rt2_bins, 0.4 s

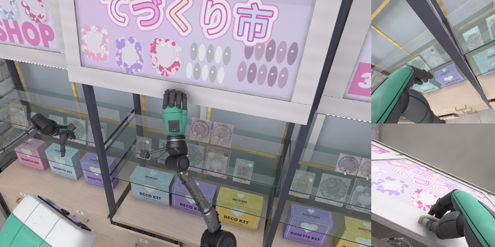R 449 -252 468, 97 7 24, -24 7 97, 2, tips 15 42 124, 21 62 126, 4 56 126, -13 53 122, -28 61 110. L 579 221 114, 0 0 -100, -100 0 0, 96, tips 15 12 123, 21 -106 124, 4 -106 125, -13 -107 122, -28 -104 102. Camera -388 -349 965, 81 4 -59, 6 -100 1

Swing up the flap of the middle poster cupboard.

0 114 132 131 129 128 129 255 132 152 112 127 112 120 129 120 123 128 125 127 128 125 127 133 127 126 128 129 128 0 128 128 128 128 128 128 128 128 128 128 128 128 128 128 128
